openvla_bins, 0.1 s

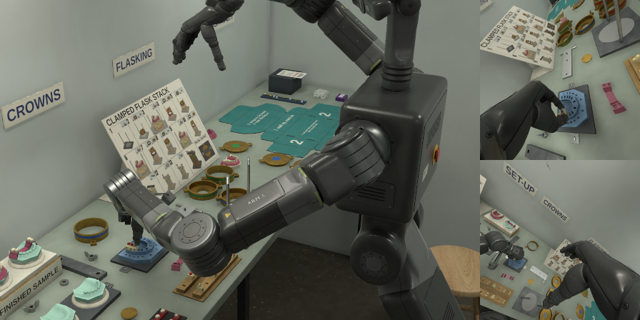R -94 -225 1478, 0 90 43, -90 -19 40, 96, tips 15 -12 123, 21 106 124, 4 106 125, -13 107 122, -28 104 102. L -257 194 1622, -7 90 43, -4 43 -90, 3, tips 15 -33 124, 16 -58 125, 7 -45 63, -10 -43 56, -22 -42 51. Base. Camera 944, 0 -90 -43

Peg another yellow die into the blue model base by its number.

128 128 128 128 128 128 255 128 128 128 128 128 128 128 128 128 128 128 128 128 128 128 128 128 128 128 128 128 1 128 128 128 128 128 128 128 128 128 128 128 128 128 128 128 128 128 128
